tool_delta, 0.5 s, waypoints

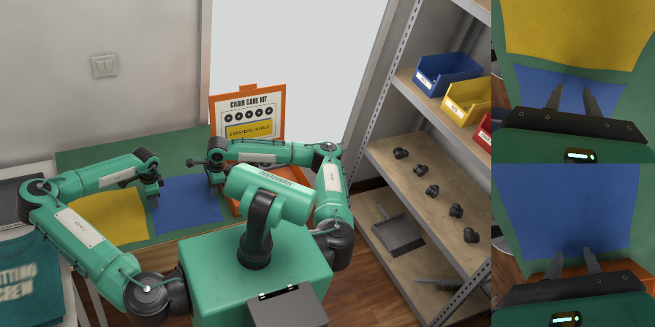R -18 1247 1074, -7 100 -2, -34 0 94, 41. L -222 1247 1010, 8 100 3, -33 0 94, 40. Base. Camera 2137, 6 71 70, 100 -9 0

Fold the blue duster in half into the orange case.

R497499528500500500500 L502499529500500500500 B500500500
